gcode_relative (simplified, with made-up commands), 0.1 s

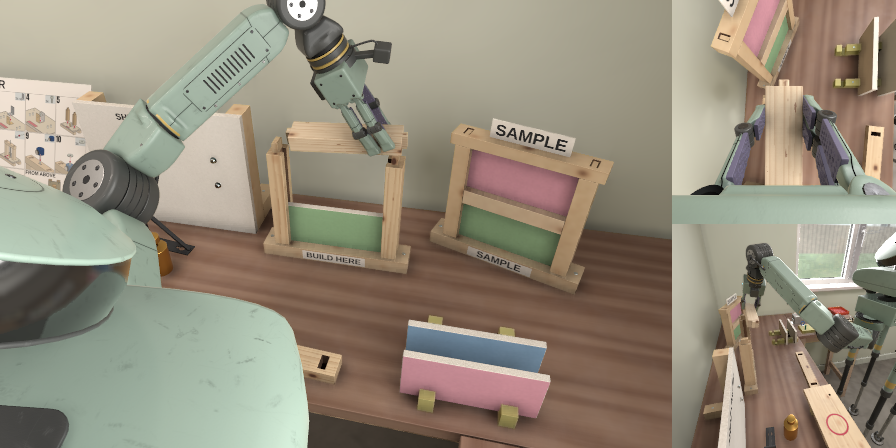R 733 -233 313, 13 -49 -86, -98 9 -20, 43. Base. Camera -24 -234 708, 79 8 -61, 9 -100 -2

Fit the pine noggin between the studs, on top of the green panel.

G91 G1 X8.4 Y5.7 Z-1.9 A0.5 B2.4 C-0.8 S33.7
